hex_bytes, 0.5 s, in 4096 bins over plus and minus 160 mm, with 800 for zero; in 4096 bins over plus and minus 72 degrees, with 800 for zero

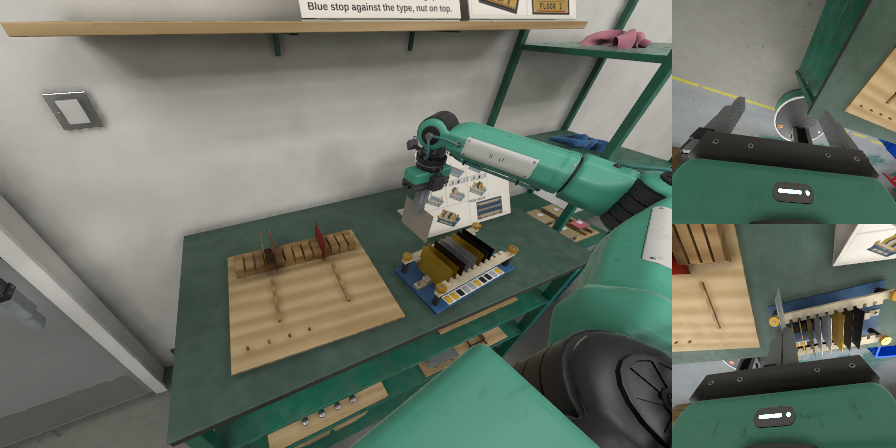R 225 401 578, 0 100 0, 90 0 44, 0. L -508 360 185, 0 100 0, 85 0 53, 110. Base. Head -32 38. Camera 624, 0 62 78, 100 0 0

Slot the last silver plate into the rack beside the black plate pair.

5B4D848138007FC7D8FFF8008057FF800800800000800800800800800
